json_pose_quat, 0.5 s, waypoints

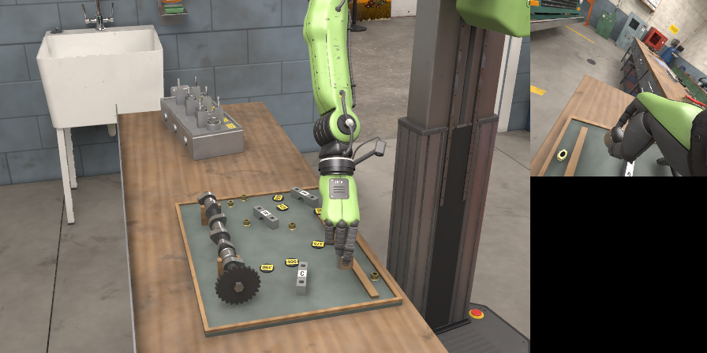R 347 -617 956, 0 1 -100, 88 -47 -1, 15, tips 15 26 124, 16 68 125, 7 44 63, -10 43 56. Base. Camera 1157 -1141 1562, -82 37 -43, 42 91 -1
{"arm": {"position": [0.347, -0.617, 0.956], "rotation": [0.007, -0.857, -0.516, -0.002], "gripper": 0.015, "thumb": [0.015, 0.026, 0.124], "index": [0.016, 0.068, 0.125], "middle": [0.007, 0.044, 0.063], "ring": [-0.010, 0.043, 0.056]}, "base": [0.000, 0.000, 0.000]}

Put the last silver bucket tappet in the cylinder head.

{"arm": {"position": [0.345, -0.617, 1.019], "rotation": [0.006, -0.857, -0.514, -0.001], "gripper": 0.000, "thumb": [0.016, 0.043, 0.120], "index": [0.018, 0.051, 0.120], "middle": [0.007, 0.044, 0.064], "ring": [-0.010, 0.042, 0.056]}, "base": [0.000, 0.000, -0.001]}
